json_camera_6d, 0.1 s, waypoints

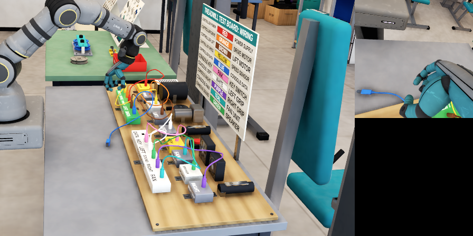R -225 -97 1691, 10 100 0, -84 8 53, 14, tips 14 21 90, 14 58 92, 5 37 63. Base. Camera 1542, 7 -92 -38
{"arm": {"position": [-0.225, -0.097, 1.691], "rotation": [-0.532, 0.050, -0.845, -0.841, 0.082, 0.534], "gripper": 0.014, "thumb": [0.014, 0.021, 0.090], "index": [0.014, 0.058, 0.092], "middle": [0.005, 0.037, 0.063]}, "base": [0.000, 0.000, 0.000]}

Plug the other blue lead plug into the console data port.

{"arm": {"position": [-0.239, -0.009, 1.682], "rotation": [-0.089, -0.282, -0.955, -0.994, -0.040, 0.104], "gripper": 0.013, "thumb": [0.014, 0.021, 0.090], "index": [0.014, 0.058, 0.091], "middle": [0.005, 0.037, 0.063]}, "base": [0.000, 0.001, 0.000]}
